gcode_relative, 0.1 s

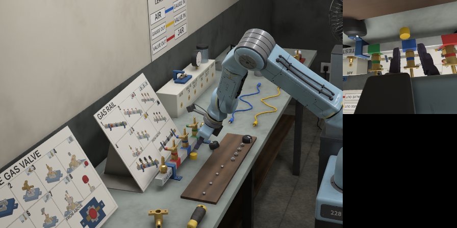R -40 -553 68, -1 -48 -88, 100 5 -4, 34. Base. Camera 1588 69 925, -84 -38 -39, -39 92 -5

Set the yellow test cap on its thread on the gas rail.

G91 G1 X-2.0 Y-1.0 Z-6.2 A-0.4 B-0.3 C-0.5 S34.3
